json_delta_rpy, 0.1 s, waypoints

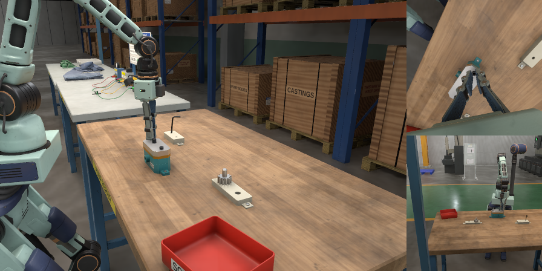R 416 30 101, 0 0 -100, 43 90 0, 11. Base. Camera 372 -1008 431, 20 93 -31, 98 -21 0

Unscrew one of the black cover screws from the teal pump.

{"arm": {"position": {"x": 0.5, "y": 0.2, "z": -0.9}, "rotation": {"roll": 0.0, "pitch": -0.1, "yaw": -6.4}, "grip": 0.06}, "base": {"forward": -0.4, "left": -0.4, "turn_left": 0.0}}
